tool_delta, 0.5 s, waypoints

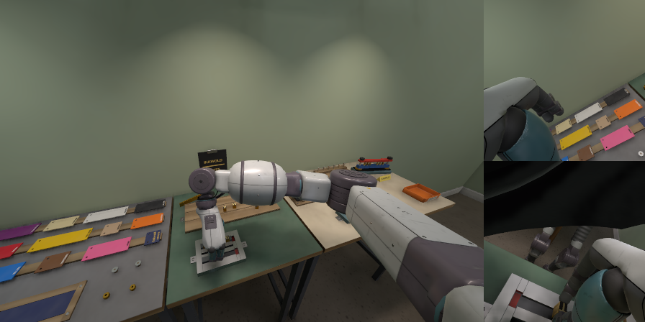R -82 536 337, -2 99 10, 18 11 -98, 4, tips 21 41 154, 24 76 155, 9 55 89. L -507 119 182, 0 100 0, 35 0 -94, 119, tips 22 14 152, 30 -130 154, 6 -130 154. Camera 596, 0 48 88, 100 0 0

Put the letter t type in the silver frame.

R501503512501500500498t500502499i500499500m500500500 L500500500
